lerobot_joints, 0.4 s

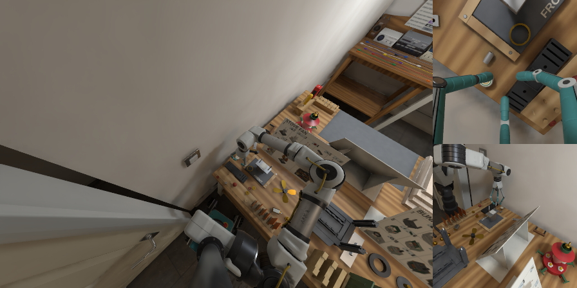R joints 112 7 -118 90 -73 66 82, 483 97 81, 5 -2 -100, -99 11 -5, 44, tips 0 -29 199, 24 14 200, -25 14 200. Torso joints 317. Base. Camera 85 32 1024, 39 26 -88, 54 -84 0
{"j1.pos": 111.9, "j2.pos": 6.8, "j3.pos": -118.1, "j4.pos": 89.7, "j5.pos": -73.2, "j6.pos": 66.2, "j7.pos": 81.8, "grip.pos": 25, "thumb_x.pos": 0.0, "thumb_y.pos": -28.7, "thumb_z.pos": 199.3, "index_x.pos": 24.5, "index_y.pos": 13.7, "index_z.pos": 199.7, "middle_x.pos": -24.7, "middle_y.pos": 14.2, "middle_z.pos": 199.7, "t1.pos": 317.3, "forward.pos": 0.0, "left.pos": 0.0, "turn_left.pos": 0.0}

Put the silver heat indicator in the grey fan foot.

{"j1.pos": 105.6, "j2.pos": 2.6, "j3.pos": -117.6, "j4.pos": 76.6, "j5.pos": -71.0, "j6.pos": 67.5, "j7.pos": 71.9, "grip.pos": 25, "thumb_x.pos": 0.0, "thumb_y.pos": -28.8, "thumb_z.pos": 199.3, "index_x.pos": 24.8, "index_y.pos": 13.7, "index_z.pos": 199.7, "middle_x.pos": -24.9, "middle_y.pos": 14.2, "middle_z.pos": 199.6, "t1.pos": 317.4, "forward.pos": 0.0, "left.pos": 0.0, "turn_left.pos": 0.0}
